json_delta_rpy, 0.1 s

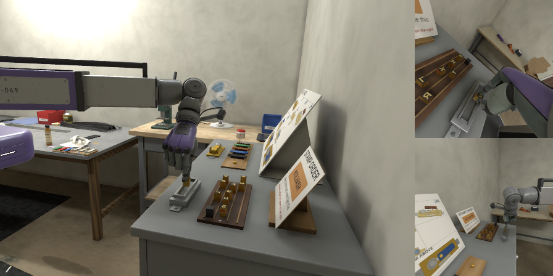R 631 223 1005, 0 0 -100, 11 -99 0, 0, tips 15 39 122, 16 61 122, 7 32 70, -8 29 64, -17 31 56. Base. Camera 870 -349 1260, -30 92 -24, 95 32 4

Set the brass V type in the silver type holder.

{"arm": {"position": {"x": 0.0, "y": -0.1, "z": -2.5}}}
